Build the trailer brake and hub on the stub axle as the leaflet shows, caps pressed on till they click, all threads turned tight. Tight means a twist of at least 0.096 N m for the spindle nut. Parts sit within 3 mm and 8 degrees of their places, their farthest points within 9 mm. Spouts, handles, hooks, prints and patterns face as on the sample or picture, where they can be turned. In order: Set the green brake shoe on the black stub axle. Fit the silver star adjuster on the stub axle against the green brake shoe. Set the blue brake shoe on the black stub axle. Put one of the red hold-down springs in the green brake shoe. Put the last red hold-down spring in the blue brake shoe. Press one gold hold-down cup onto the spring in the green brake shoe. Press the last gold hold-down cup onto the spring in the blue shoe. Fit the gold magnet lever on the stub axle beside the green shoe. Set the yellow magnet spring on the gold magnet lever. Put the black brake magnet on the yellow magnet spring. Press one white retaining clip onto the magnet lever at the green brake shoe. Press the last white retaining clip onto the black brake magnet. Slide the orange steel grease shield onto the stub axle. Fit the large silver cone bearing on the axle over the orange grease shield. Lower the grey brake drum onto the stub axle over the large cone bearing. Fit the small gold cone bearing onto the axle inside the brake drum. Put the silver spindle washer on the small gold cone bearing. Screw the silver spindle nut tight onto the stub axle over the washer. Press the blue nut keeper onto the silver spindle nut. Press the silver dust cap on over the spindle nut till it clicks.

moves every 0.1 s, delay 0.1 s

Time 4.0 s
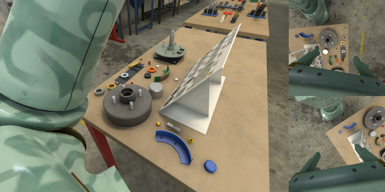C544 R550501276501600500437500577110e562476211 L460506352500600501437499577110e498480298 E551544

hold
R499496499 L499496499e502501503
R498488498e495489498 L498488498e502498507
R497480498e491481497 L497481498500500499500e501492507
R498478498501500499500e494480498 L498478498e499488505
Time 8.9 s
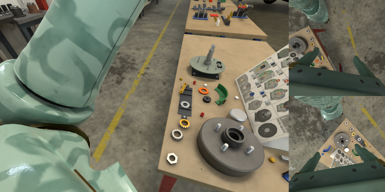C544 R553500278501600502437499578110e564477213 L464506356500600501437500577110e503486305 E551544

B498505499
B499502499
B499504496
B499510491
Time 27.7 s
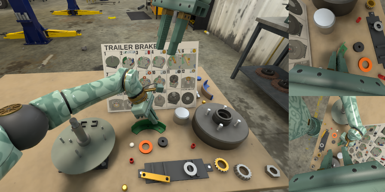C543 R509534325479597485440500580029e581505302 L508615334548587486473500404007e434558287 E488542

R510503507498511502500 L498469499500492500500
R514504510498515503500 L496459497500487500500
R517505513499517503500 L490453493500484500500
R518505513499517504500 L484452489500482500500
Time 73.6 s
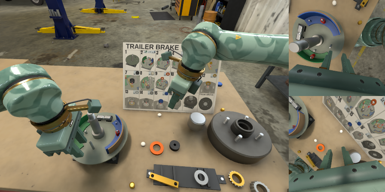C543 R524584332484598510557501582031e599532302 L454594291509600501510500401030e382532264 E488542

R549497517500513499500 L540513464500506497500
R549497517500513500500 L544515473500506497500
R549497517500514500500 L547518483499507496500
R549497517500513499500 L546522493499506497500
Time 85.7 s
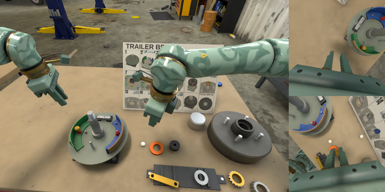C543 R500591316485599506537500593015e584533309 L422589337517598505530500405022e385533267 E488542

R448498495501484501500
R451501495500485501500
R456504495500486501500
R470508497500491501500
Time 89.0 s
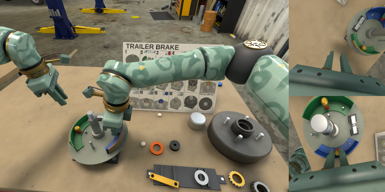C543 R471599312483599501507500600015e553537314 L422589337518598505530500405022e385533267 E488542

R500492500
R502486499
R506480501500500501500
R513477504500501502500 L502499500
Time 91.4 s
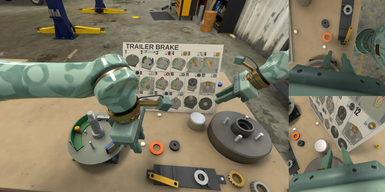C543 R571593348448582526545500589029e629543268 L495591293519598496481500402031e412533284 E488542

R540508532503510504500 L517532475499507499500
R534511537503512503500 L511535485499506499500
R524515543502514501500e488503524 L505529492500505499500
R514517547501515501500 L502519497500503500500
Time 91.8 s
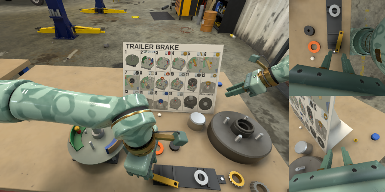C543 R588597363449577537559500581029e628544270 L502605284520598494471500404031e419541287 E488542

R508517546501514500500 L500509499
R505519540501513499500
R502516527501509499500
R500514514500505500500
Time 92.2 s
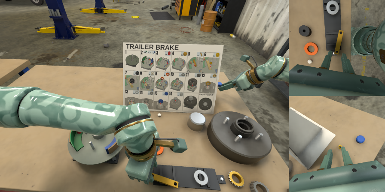C543 R592607383457577548574500567029e618549285 L502609284519598494469500405031e420544287 E488542

R499508506
hold
R499499500501500499500
hold
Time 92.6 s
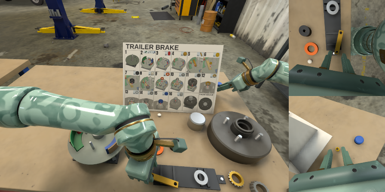C543 R592609384458577548575500566029e616550287 L502609284519598494469500405031e420544287 E488542

R500499499
hold
hold
L503504498
L505508497500499499500
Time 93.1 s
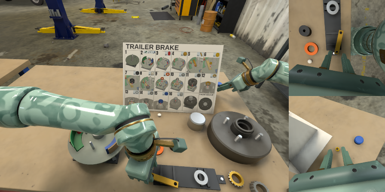C543 R592609384458577549575500566029e616550287 L502609284519598494469500405031e420544287 E488542

L506512497e505513500
L505515498500499500500e506514500
L503513498
L501510499
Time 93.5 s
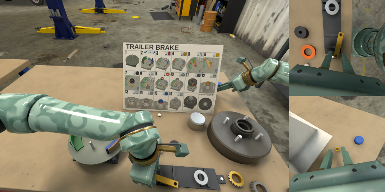C543 R592609384458577549575500566029e617550287 L505614283520598494471500404031e422549287 E488542

hold
L500501500
hold
L500500499500500500479
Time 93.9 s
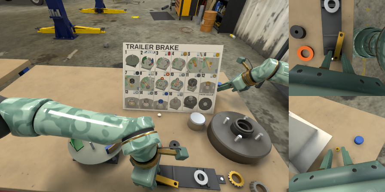C543 R592609384458577549575500566029e616550287 L505617283520598494471500404031e423551287 E488542

L500500499
hold
hold
hold
L500500500500500500504
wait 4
L500492500
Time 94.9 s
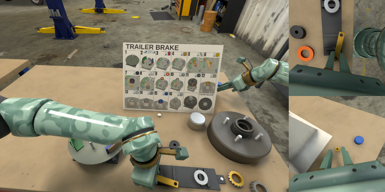C543 R592609384458577549575500566029e616550287 L505617283520598493471500404016e423551287 E488542

L499483500501499500500
L492475500500495500500
L485470501500491500500
L479472503500487500500
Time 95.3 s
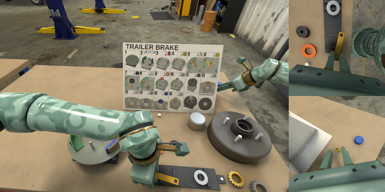C543 R592609384458577549575500566029e616550287 L502609283520598495476500403016e419545287 E488542

L474477504500483500500
L472480504500482500500
L472481504499482500500
L472481504499482500500
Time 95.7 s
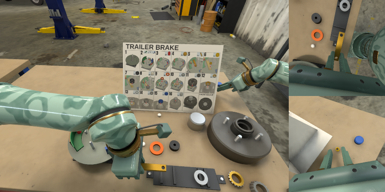C543 R592609384458577549575500566029e616550287 L491598285521598501501500400016e406540282 E488542

L472481504500482500500
L473481504500482500500
L473481505500482500500
L472481505500482500500
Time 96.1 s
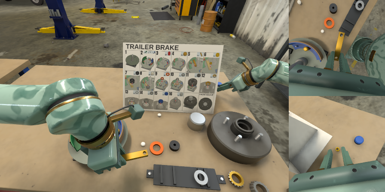C543 R592609384458577549575500566029e616550287 L479590287521598506529500404016e394536275 E488542

L472481504500482500500
L473481504500482500500
L473482504500482500500
L474483505500482501500
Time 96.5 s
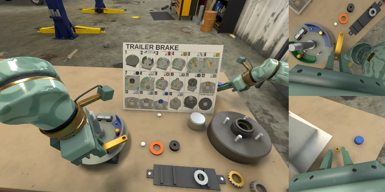C543 R592609384458577549575500566029e617550287 L468583289519598511552500414016e387533269 E488542

L476485505500482501500
L479487504500482500500
L481489504500482500500
L483491505500482500500
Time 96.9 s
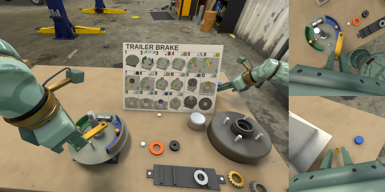C543 R592609384458577549575500566029e616550287 L456576291515598516576500435016e379529260 E488542

L485493505500482500500
L488495505500482500500
L490497505500481500500
L492500504500482500500
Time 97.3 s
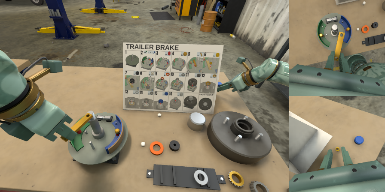C543 R592609384458577549575500566029e617550287 L450573293509598519591499459016e378528258 E488542

L494502504501482500500
L497504505501482500500
L499506505500482500500
L501508505500482500500
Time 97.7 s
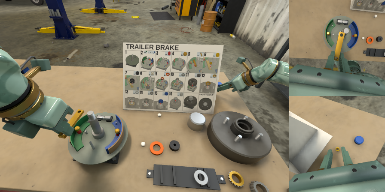C543 R592609384458577549575500566029e617550287 L448574295504598522599500483016e378529259 E488542

L502509504500482500500
L504511504500482500500
L505512505500482500500
L506513505500483500500
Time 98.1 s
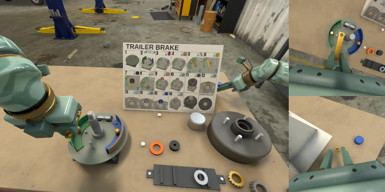C543 R592609384458577549575500566029e617550287 L449579297498598521599500511016e382531263 E488542

L506513505501483500500
L506514505501482499500
L506514505500482499500
L505515504500483500500
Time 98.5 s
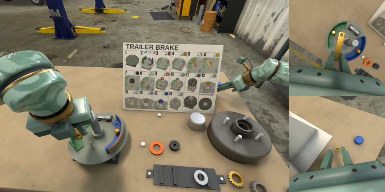C543 R592609384458577549575500566029e616550287 L451586300492598520591500541016e388535270 E488542

L505515504500485500500
L504514503500489500500
L502512501500493500500
L501506500
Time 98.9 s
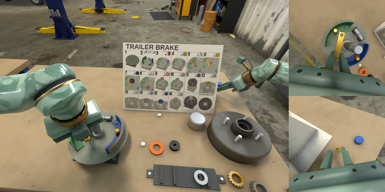C543 R592609384458577549575500566029e616550287 L453593302487598517581500559016e391539273 E488542

hold
L500499499
hold
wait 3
L500504500
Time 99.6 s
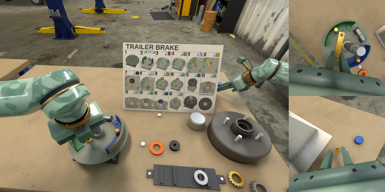C543 R592609384458577549575500566029e616550287 L453594302487598517580500560016e391540273 E488542

L499508500
L499510500
R499500500 L500511500
R498503502 L501514500500499499500
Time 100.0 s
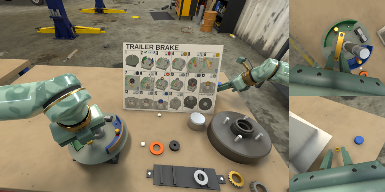C543 R592609384458577549575500566029e616550287 L453597302487598517580500560016e391542273 E488542

R496507504 L500517499
R494511506 L499516499500500500500
R494515506 L500512500
R497514504 L501509499
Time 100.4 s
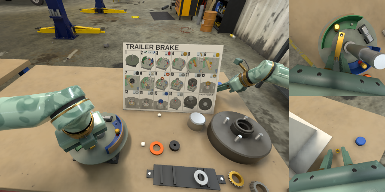C543 R590613387458577548575500566029e613553290 L453605302487598517580500560016e391547273 E488542

R499510501 L500507499
R500505499
L500501499
hold
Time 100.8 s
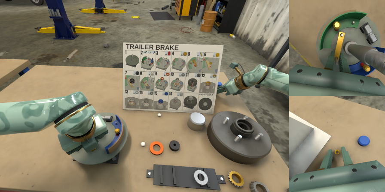C543 R589617387458577549575500566029e612555291 L453607302487598517580500560016e391548273 E488542

R500499500500500500480
R500499500
hold
hold
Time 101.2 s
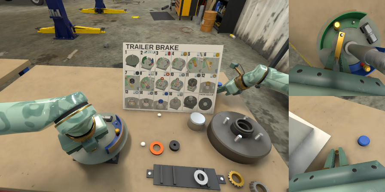C543 R589617387458577549575500566013e612555291 L453607302487598517580500560016e391548273 E488542

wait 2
L500500500500500500510
R500498500 L500499500500500500504
R500492499 L500493499
R500484496 L498486500500501500500
R501476484500497500500 L488480503500506500500
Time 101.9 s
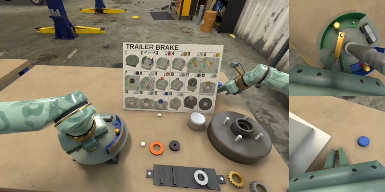C543 R589616387458577549575500566013e612554290 L453606302487598517580500561020e391547273 E488542

R501472471499493501500 L477476506500511500500
R500472460499491501500 L467477510501514500500
R496474453500490501500 L461481512501515500500
R488477452500490501500 L458484513500516501500
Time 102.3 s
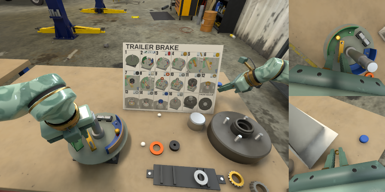C543 R590605376454577545570500572013e622548280 L444597305490598519588500548020e383541266 E488542

R480479455499491500500 L457485514500516501500
R470482460499493500500 L456487514500515501500
R462486464499495501500 L456489514500515501500
R456490471499496501500 L459492513500515501500
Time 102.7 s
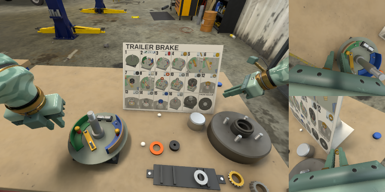C543 R579595355449577539560500580013e630543264 L422590312495598520597500523020e371537250 E488542

R453493476500497500500 L465496511500513500500
R451495480500498500500 L476502508500509500500
R450495481 L486506504500506501500
R450495481 L494505502501503501500
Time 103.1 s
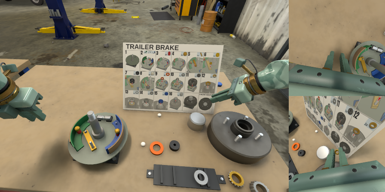C543 R559592344448577537557500582013e630543266 L409589316499598521600499506020e369537245 E488542

R451496481500499500500e491500520
R451496481e488499524 L500499499500500500500
R450495482500499500500e484499529
R451496481500498500500
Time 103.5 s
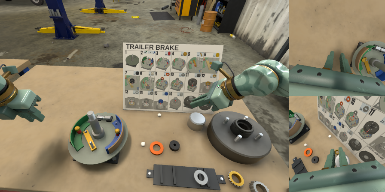C543 R536590336447577536556500583013e624543277 L408590317499598521600500504020e368537245 E488542

R451496481500497500500
R451496480500497501500
R451497480500497501500
R451498479500495500500e464500535
